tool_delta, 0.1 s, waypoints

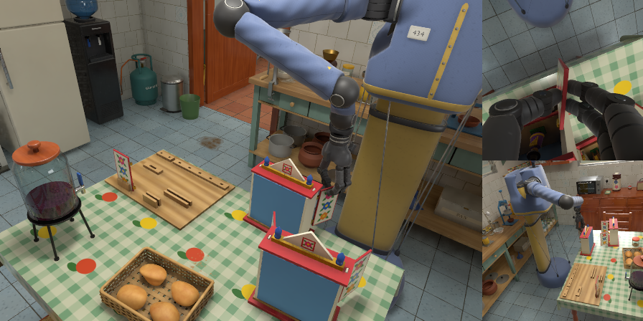R 351 692 912, 5 100 -7, 48 -8 -87, 1, tips 0 -12 175, 15 12 177, -15 12 177. Base. Camera 880, 3 55 84, 100 -6 0

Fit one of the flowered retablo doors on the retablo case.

R499500501501500500507t500497500i500503500m500503500 B500500500
